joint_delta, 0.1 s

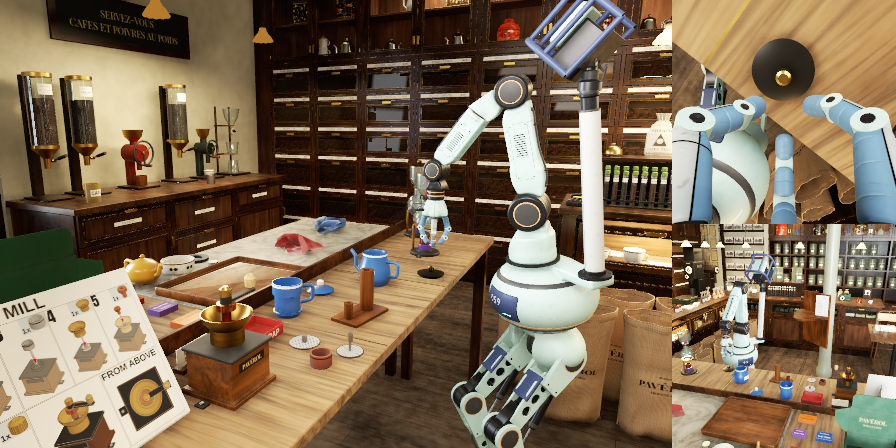R joints 45 -2 139 11 37 66, 193 -208 127, 0 0 -100, -49 -87 0, 38, tips 0 -27 147, 24 14 147, -24 14 147. Torso joints 240. Base. Camera 991 1306 536, -27 -94 -20, -96 28 0

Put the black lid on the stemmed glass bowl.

R492547523524429480501t500499501i500500500m500500500 B500500500
